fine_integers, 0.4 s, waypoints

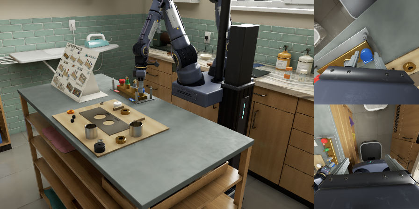R 371 70 346, 0 0 -100, 0 -100 0, 110. L 186 415 67, 0 0 -100, -76 65 0, 45. Base. Camera -947 1272 563, 70 -60 -38, -65 -76 1
37071,7003,34640,31398,-1,-28,11000,18621,41546,6702,-13084,28548,-29,4498,0,0,0

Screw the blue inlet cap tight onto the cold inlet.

37072,7014,34635,31409,0,-36,11000,18634,41566,6723,-13077,28559,-21,2298,13,2,0
